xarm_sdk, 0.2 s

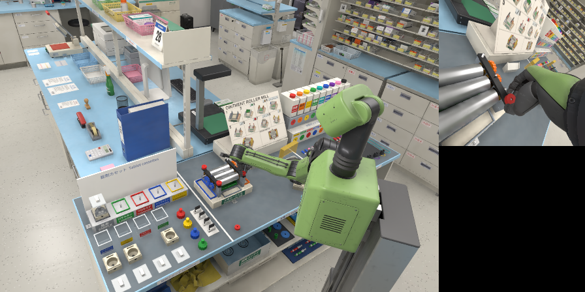R 410 -525 139, -7 1 -100, -14 -99 0, 23, tips 15 27 125, 24 65 126, 6 66 126, -10 40 66. Base. Camera 185 725 1209, 23 -78 -58, -95 -31 5
arm.set_servo_cartesian([410.4, -525.5, 139.0, 179.7, 4.2, -8.2])
arm.set_gripper_position(205)
arm.move_thumb(15.2, 27.1, 124.8)
arm.move_index(24.1, 65.0, 125.9)
arm.move_middle(6.2, 65.6, 125.8)
arm.move_ring(-9.8, 40.2, 66.0)
base.move(0.0, 0.0, 0.0)

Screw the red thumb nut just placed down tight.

arm.set_servo_cartesian([410.3, -525.5, 139.0, 179.7, 4.2, -8.3])
arm.set_gripper_position(66)
arm.move_thumb(15.7, 32.8, 123.3)
arm.move_index(23.7, 63.3, 125.0)
arm.move_middle(6.1, 63.0, 125.6)
arm.move_ring(-9.8, 39.8, 65.7)
